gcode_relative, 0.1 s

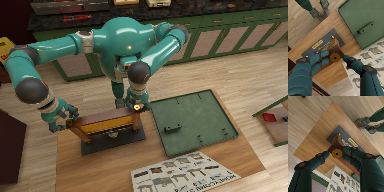R 508 -330 1171, 0 1 -100, -73 68 1, 33, tips 0 -26 145, 12 25 146, -12 25 146. L 506 -31 1168, 1 -1 -100, 63 78 0, 34, tips 0 26 145, 12 -25 147, -12 -25 147. Base. Camera 789 -107 1742, -50 18 -85, 25 97 6

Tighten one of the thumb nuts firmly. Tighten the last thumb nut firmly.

T1 G91 G1 X0.3 Y0.6 Z-0.4 A0.0 B0.0 C11.9 S33.2
T2 G91 G1 X-0.4 Y-0.1 Z-0.3 A0.0 B0.1 C11.7 S34.2
